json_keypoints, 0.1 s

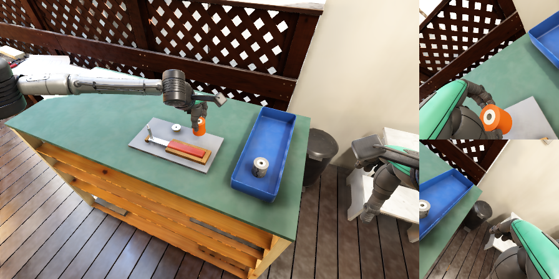R 556 -215 196, 0 0 -100, 99 17 0, 96, tips 15 -12 123, 21 106 124, 4 106 126, -13 107 122, -28 104 102. L 616 224 97, 2 1 -100, -94 -33 -2, 37, tips 15 -20 124, 24 -71 125, 7 -72 125, -10 -41 57, -22 -41 52. Base. Camera 235 -81 541, 56 38 -74, 56 -83 -1
{"right": {"points": [555.9, -214.3, 315.9, 498.5, -224.4, 196.0, 612.9, -204.8, 195.8], "thumb": [15.0, -12.1, 123.0], "index": [21.1, 105.7, 124.2], "middle": [4.0, 105.8, 125.6], "ring": [-12.5, 106.7, 121.6], "little": [-28.1, 104.4, 102.2]}, "left": {"points": [613.8, 222.9, 216.5, 589.0, 214.9, 96.1, 642.4, 233.6, 97.1], "thumb": [15.5, -19.9, 124.4], "index": [23.7, -71.3, 125.1], "middle": [6.6, -71.6, 125.4], "ring": [-9.7, -40.7, 57.4], "little": [-21.5, -40.6, 52.3]}, "base": [0.0, 0.0, 0.000]}

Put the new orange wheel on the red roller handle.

{"right": {"points": [555.5, -214.7, 316.3, 498.2, -224.7, 196.4, 612.6, -205.1, 196.3], "thumb": [14.9, -12.0, 123.1], "middle": [4.0, 105.5, 125.4]}, "left": {"points": [601.6, 242.2, 263.1, 583.5, 236.6, 142.8, 623.1, 250.5, 143.5], "thumb": [16.2, -36.1, 121.3], "index": [23.0, -64.7, 124.5], "middle": [6.4, -63.0, 122.6], "ring": [-9.8, -40.7, 57.2], "little": [-21.5, -41.2, 50.9]}, "base": [0.1, 0.0, 0.000]}
